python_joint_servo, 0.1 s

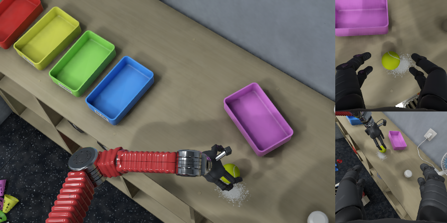R joints 64 59 -11 142 86 -90 100, 450 -203 315, 60 48 -65, 76 -60 25, 126, tips 18 -74 147, 18 74 147, -18 74 147, -18 -74 147. L joints 75 29 -59 103 -129 84 -56, 641 67 105, 47 -25 -85, -47 -89 0, 90, tips 18 53 147, 18 -53 147, -18 -53 147, -18 53 147. Torso joints 248. Camera 143 -227 1755, 30 31 -90, 60 -79 -7
right.servo_j([1.117, 1.030, -0.190, 2.485, 1.506, -1.568, 1.751])
right.gripper.move(0.126)
right.move_thumb(0.018, -0.074, 0.147)
right.move_index(0.018, 0.074, 0.147)
right.move_middle(-0.018, 0.074, 0.147)
right.move_ring(-0.018, -0.074, 0.147)
left.servo_j([1.308, 0.505, -1.024, 1.804, -2.251, 1.473, -0.982])
left.gripper.move(0.090)
left.move_thumb(0.018, 0.053, 0.147)
left.move_index(0.018, -0.053, 0.147)
left.move_middle(-0.018, -0.053, 0.147)
left.move_ring(-0.018, 0.053, 0.147)
torso.move(0.248)

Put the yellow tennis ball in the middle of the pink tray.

left.servo_j([1.274, 0.498, -1.048, 1.772, -2.287, 1.422, -0.993])
left.gripper.move(0.083)
left.move_thumb(0.018, 0.050, 0.147)
left.move_index(0.018, -0.048, 0.147)
left.move_middle(-0.018, -0.048, 0.147)
left.move_ring(-0.018, 0.048, 0.147)
